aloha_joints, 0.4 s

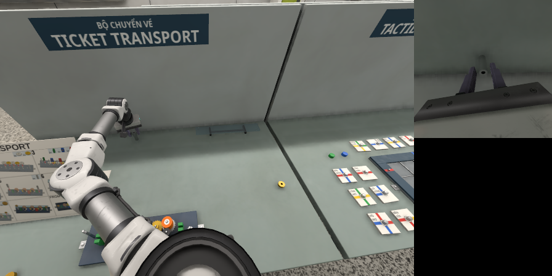R joints -53 84 91 56 100 70 161, 904 296 872, 28 6 -96, -26 97 -1, 32. Torso joints 679. Base. Camera 250 -10 1471, 69 -9 -72, -12 -99 0
[-0.930, 1.458, 1.591, 0.978, 1.737, 1.215, 2.809, 0.29, 0.679, 0.000, 0.000, 0.000]

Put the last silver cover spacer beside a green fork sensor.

[-0.931, 1.459, 1.594, 0.984, 1.741, 1.214, 2.804, 0.00, 0.679, 0.000, 0.000, 0.000]
